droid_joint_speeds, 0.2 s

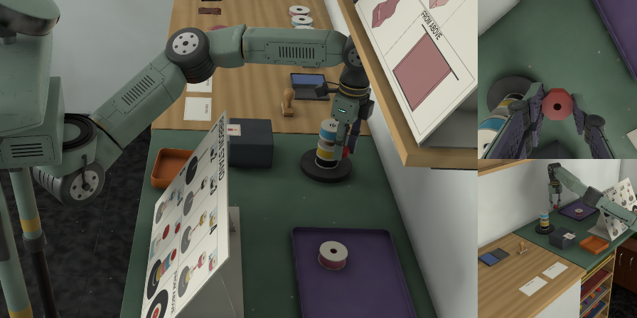R joints -35 121 96 63 60 98 -163, 826 10 142, 0 1 -100, -71 -70 -1, 32. Torso joints 618. Base. Camera 339 -1027 910, 19 79 -59, 98 -19 5

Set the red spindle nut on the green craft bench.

[-0.09, -0.31, -0.13, 0.58, 0.29, -0.32, -0.03, 0.99, 0.005, 0.000, 0.000, 0.00]
